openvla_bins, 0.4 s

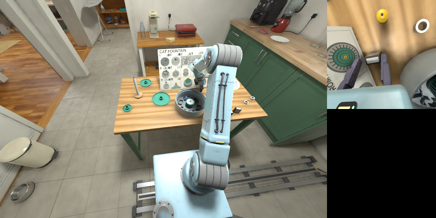R 302 -166 847, 43 55 72, 0 79 -61, 48. Base. Camera 1490, 0 -60 -80

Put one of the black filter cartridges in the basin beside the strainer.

128 132 136 128 128 128 168 128 128 128
